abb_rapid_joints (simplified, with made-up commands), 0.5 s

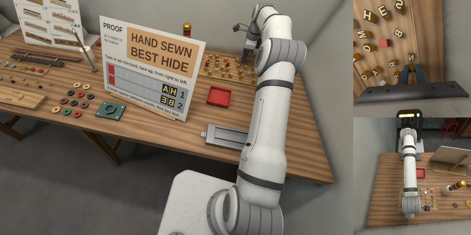R joints -3 55 46 0 75 -83, 795 32 35, 7 0 -100, 99 -8 7, 17. Torso joints 362. Base. Camera -7 170 541, 54 16 -83, 29 -96 0
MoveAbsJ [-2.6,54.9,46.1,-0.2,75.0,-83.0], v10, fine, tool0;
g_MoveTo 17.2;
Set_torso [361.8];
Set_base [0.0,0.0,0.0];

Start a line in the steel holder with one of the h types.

MoveAbsJ [-2.5,48.1,51.8,-0.3,76.4,-83.6], v150, fine, tool0;
g_MoveTo 9.9;
